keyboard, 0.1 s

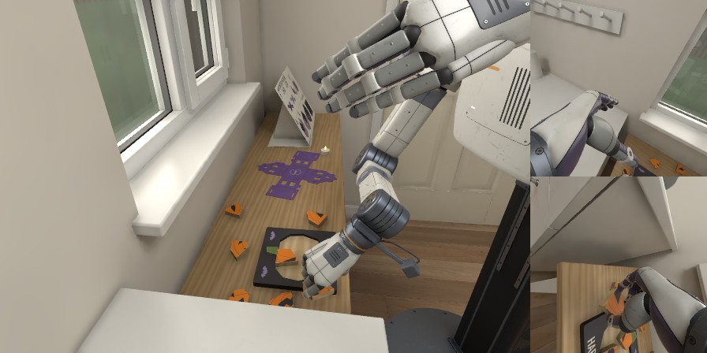R 87 570 487, -19 91 36, -82 6 -58, 30, tips 15 16 124, 15 78 125, 7 43 70, -10 41 62, -22 40 56. L 102 86 352, -48 65 60, 82 8 57, 96, tips 15 12 123, 21 -106 124, 4 -106 125, -13 -107 122, -28 -104 102. Base. Camera 1355, -2 51 86, 100 5 0

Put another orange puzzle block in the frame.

R> a4 r1 w17 q8 l2 x15
